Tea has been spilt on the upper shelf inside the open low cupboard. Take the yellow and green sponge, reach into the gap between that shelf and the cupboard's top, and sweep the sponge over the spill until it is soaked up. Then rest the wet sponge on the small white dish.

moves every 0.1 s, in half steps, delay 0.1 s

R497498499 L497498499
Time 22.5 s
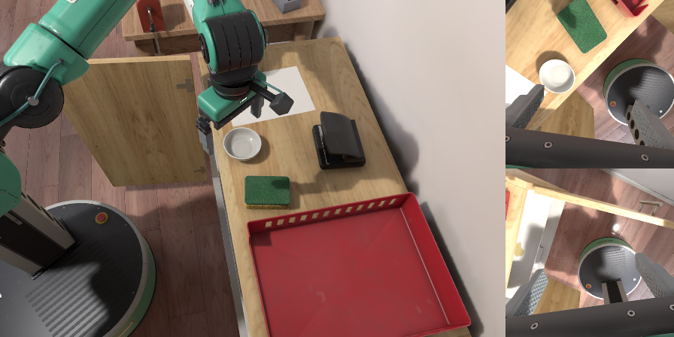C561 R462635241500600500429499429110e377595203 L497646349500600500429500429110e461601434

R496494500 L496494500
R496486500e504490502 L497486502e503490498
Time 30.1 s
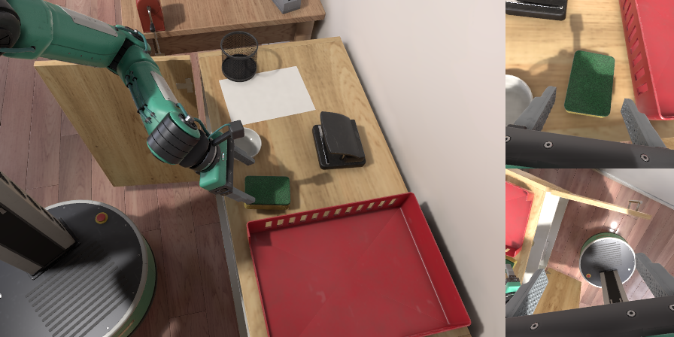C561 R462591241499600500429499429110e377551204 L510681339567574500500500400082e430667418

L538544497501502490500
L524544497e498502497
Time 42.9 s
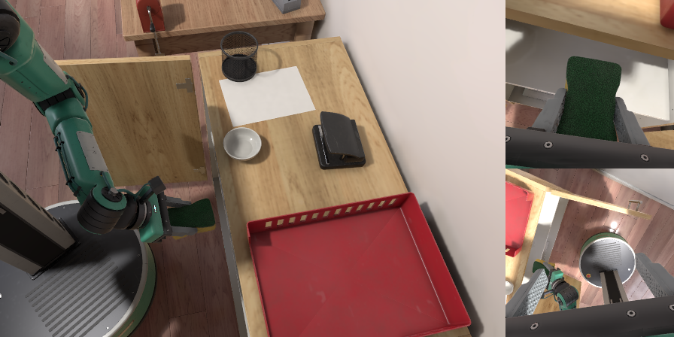C561 R462591240499600500429499429110e378551204 L475703327568570519528499404057e390683396

L527408528500494500500e535510485
L541424547e543504501
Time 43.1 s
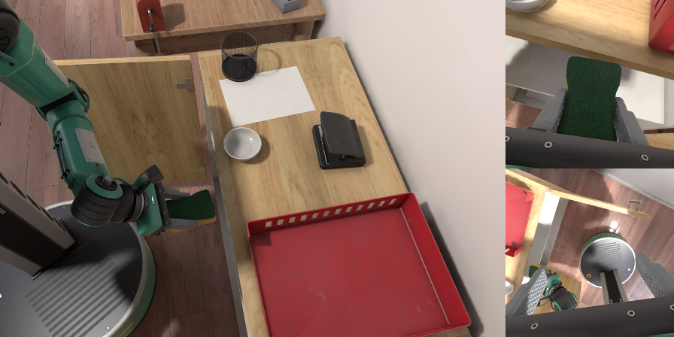C561 R462591240499600500429499429110e378551204 L476692329568571521530499405057e392684393

L554438561e546498516
L559448569502498499500e545492526
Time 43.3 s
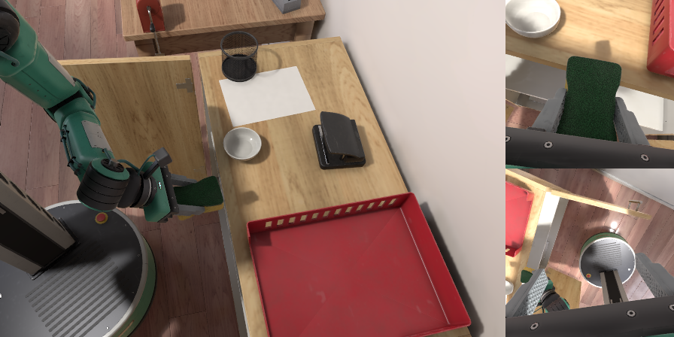C561 R462591240499600500429499429110e378551204 L481685334567571521531499405057e396684394

L563456571e543488532
L563464571e538484535
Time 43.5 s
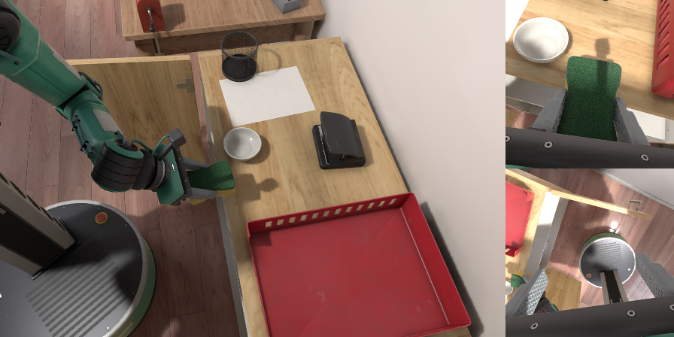C561 R462591241499600500429499429110e378551204 L488680341567571522531500405057e400683396

L558472567e533484534
L549476559e527486528
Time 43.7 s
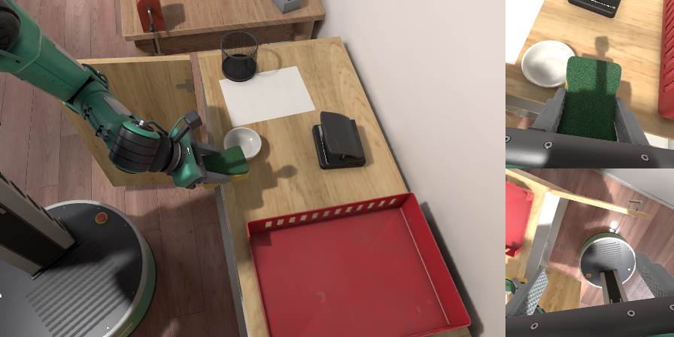C561 R462591241499600500429499429110e378551204 L496676350567571522531500405057e406681402

L534482543e520490521
L520488525e514494510
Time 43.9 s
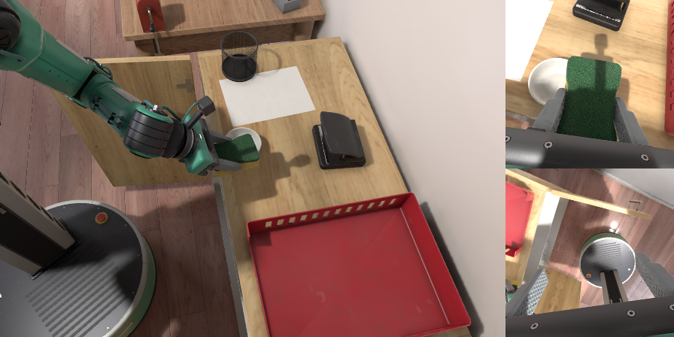C561 R462591241499600499429499429110e378551204 L500675354567570522532500405057e407680404

L507494512e508496505
hold
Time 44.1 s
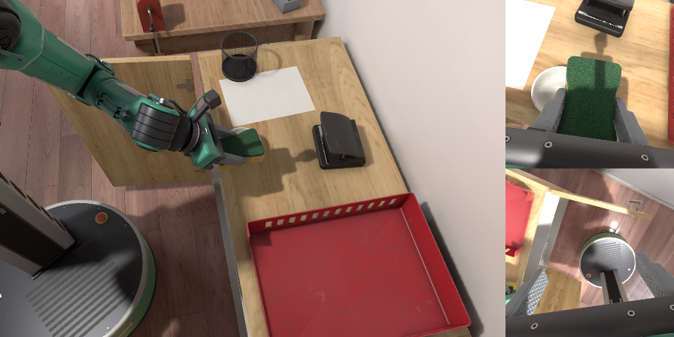C561 R462591241499600500429499429110e378551204 L502674356567570522531500405057e408679405

hold
hold
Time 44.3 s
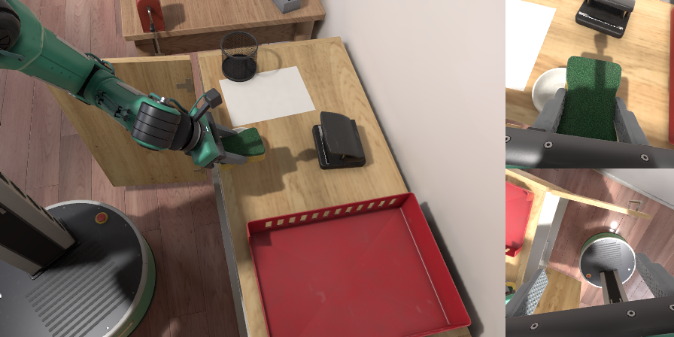C561 R462591241499600500429499429110e378551204 L502674357567570522532500405057e408679406

hold
hold
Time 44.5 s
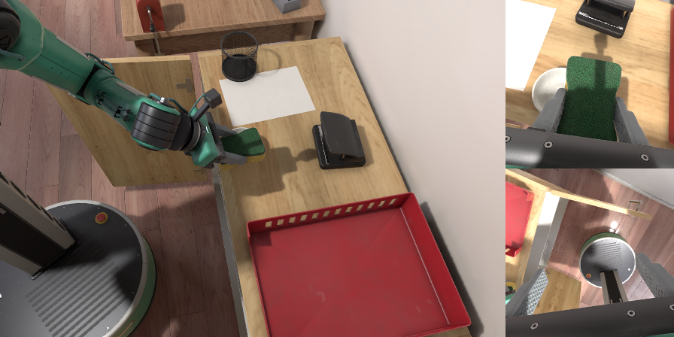C561 R462591241499600500429499429110e378551204 L502674357568570522532500405057e408679406

hold
hold
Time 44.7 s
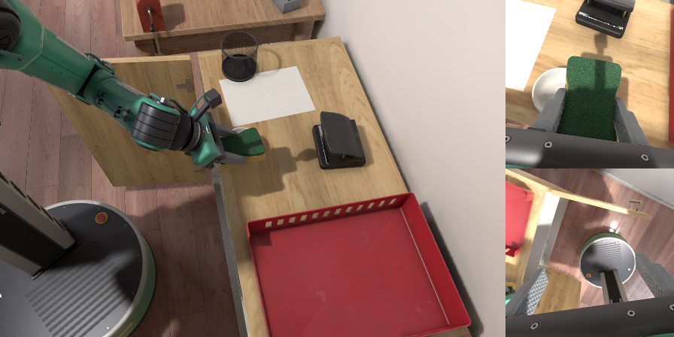C561 R462591241499600500429499429110e378551204 L502674357567570522532500405057e408679406

L497500507
L500502519
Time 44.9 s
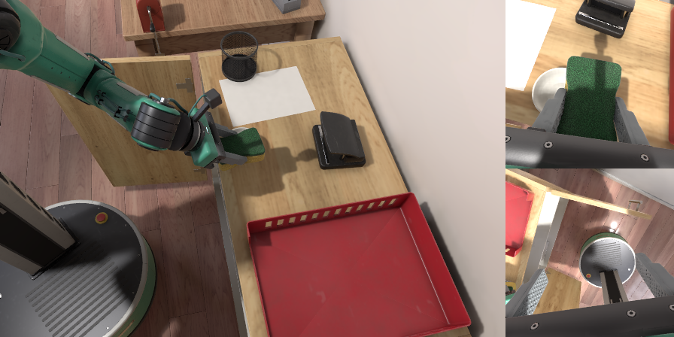C561 R462591241499600500429499429110e378551204 L502674357568570522532500405057e408679406

L504506537
L507512550
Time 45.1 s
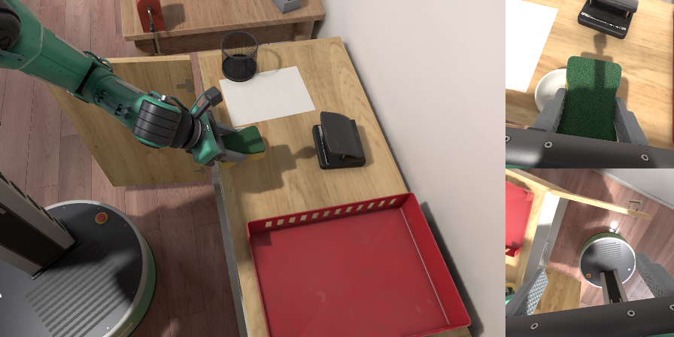C561 R462591241499600500429499429110e378551204 L502675359568570522532500405057e407679407

L508520554
L507526550500498500500
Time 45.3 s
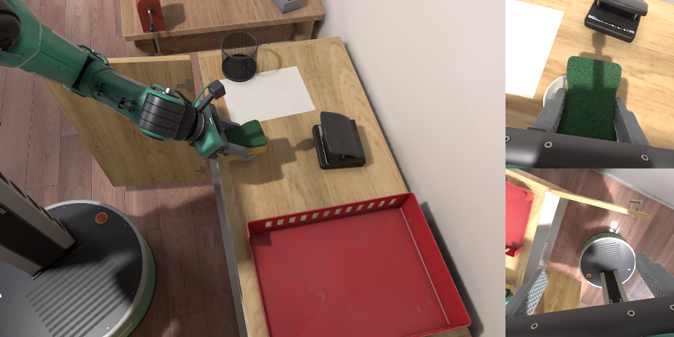C561 R462591241499600500429499429110e378551204 L503676365567570522532500405057e404677410

L504530533
L500530514500500500500
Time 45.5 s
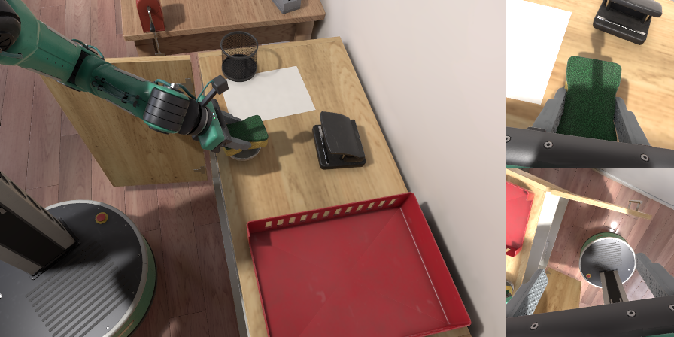C561 R462591241499600499429499429110e378551204 L504680369567571523532500405057e400675413

L498526504e490496506
L497518499500500500540
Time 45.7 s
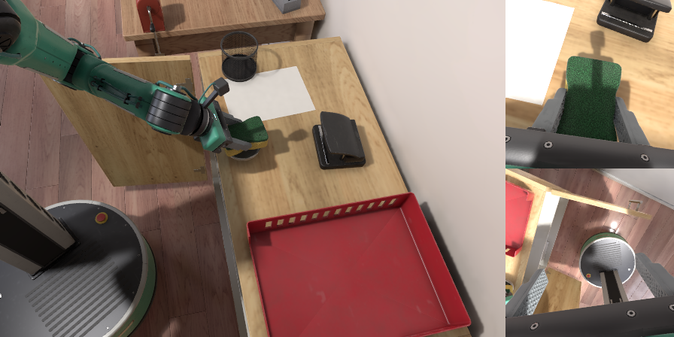C561 R462591241499600500429499429110e378551204 L504683370567571523532500405057e398675413

L497508499500500500540
L497502499500500500540
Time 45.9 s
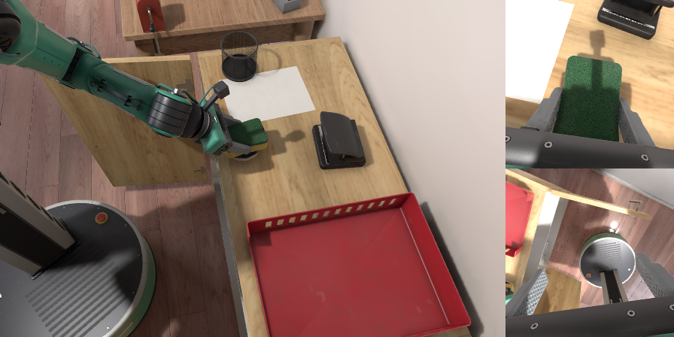C561 R462591241499600500429499429110e378551204 L504685370567571523532500405076e397674414

L496498500500500500523
hold
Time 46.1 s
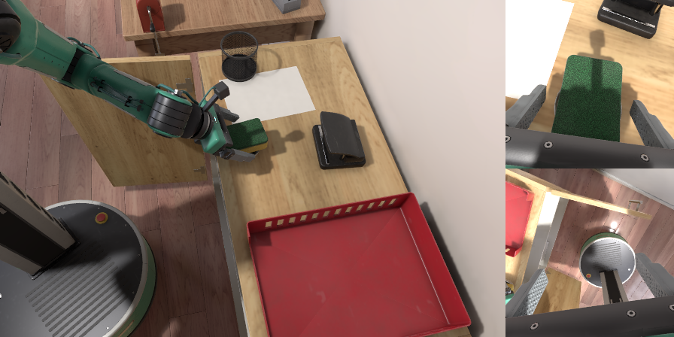C561 R462591241499600500429499429110e378551204 L504685370567571523532500405110e397674414

L498498501
hold
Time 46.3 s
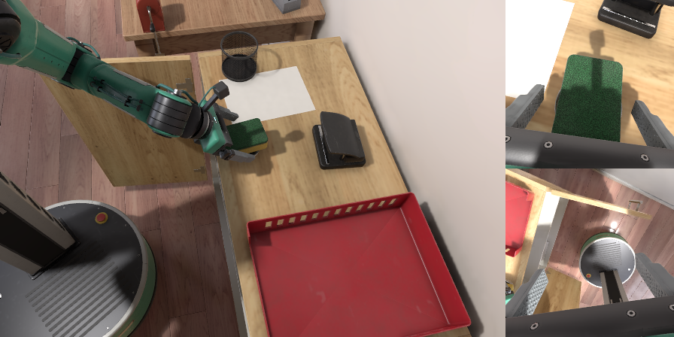C561 R462591241499600500429499429110e378551204 L504685370567571523532500405110e397674414

hold
hold
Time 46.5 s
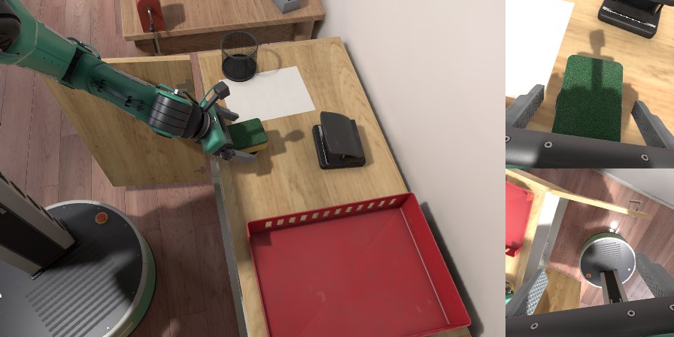C561 R462591241499600500429499429110e378551204 L504685370567571523532500405110e397674414

L494486499
L494472499
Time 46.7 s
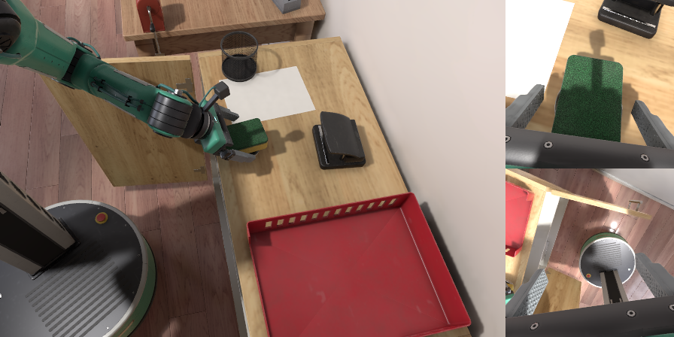C561 R462591241499600500429499429110e378551204 L504685370567571523532500405110e397674414

L493452497
L492436491
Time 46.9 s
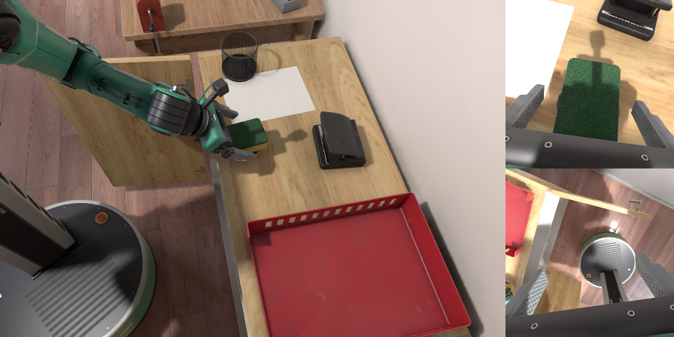C561 R462591241499600500429499429110e378551204 L504682370567571523532500405110e398674414

L492436472498494501500e557514478
L491444451499490503500
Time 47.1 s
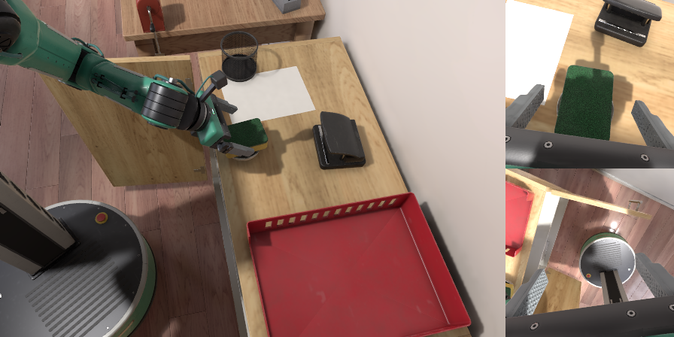C561 R462591241499600499429499429110e378551204 L503675369567571523532500405110e401675413

L491454437499488503500
L492464434498488504500
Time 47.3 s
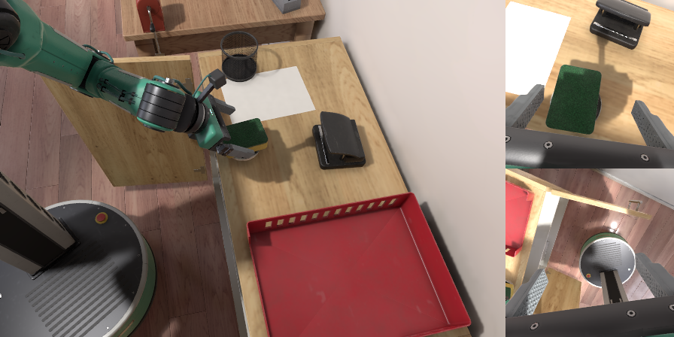C561 R462591241499600499429499429110e378551204 L502670363565572525536500407110e408677409

L494474449498490504500
L494484468
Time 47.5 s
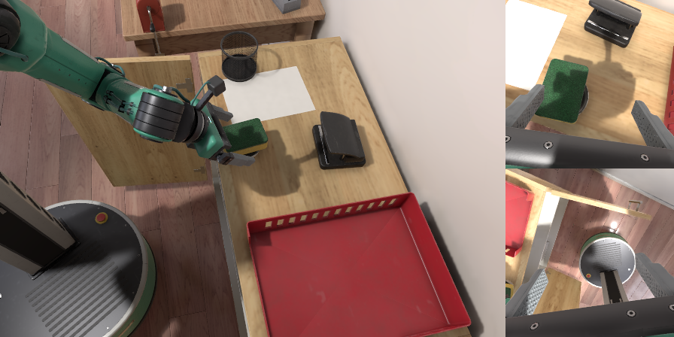C561 R462591240499600500429499429110e378551204 L502666357563573527540499408110e416680402

L494492487500498500500
hold
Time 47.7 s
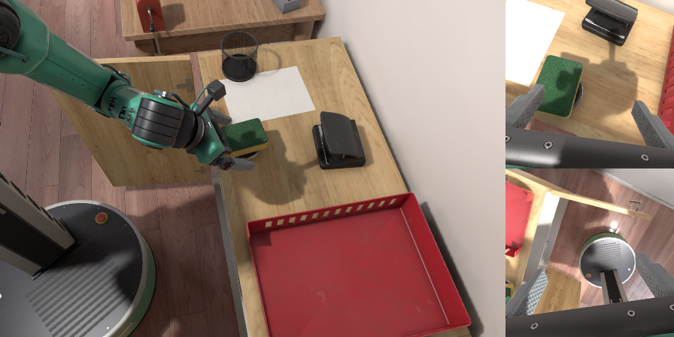C561 R462591240499600500429499429110e378551204 L502665354562573528542500409110e420681398

hold
hold
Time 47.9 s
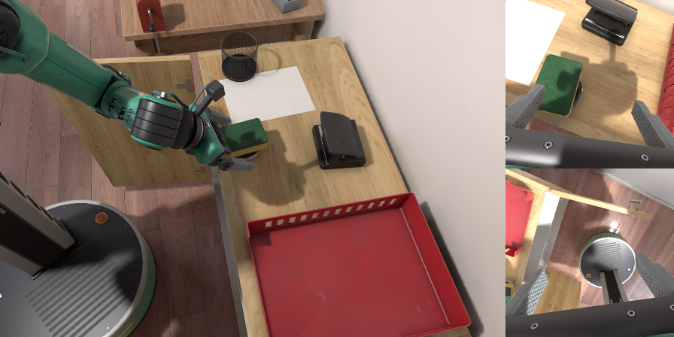C561 R462591241499600499429499429110e378551204 L502665354562573528542500409110e421681398

hold
hold
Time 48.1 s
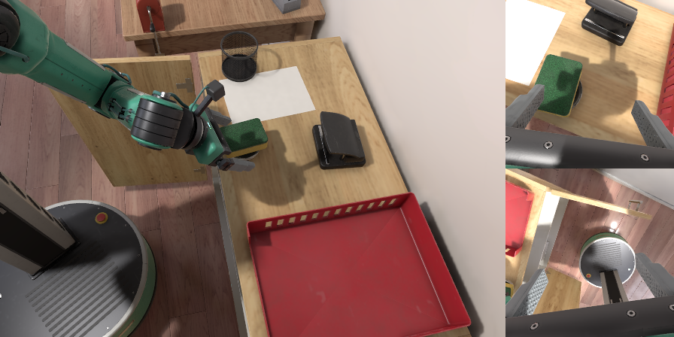C561 R462591241499600500429499429110e378551204 L502665354562573528542500409110e421681398

hold
hold
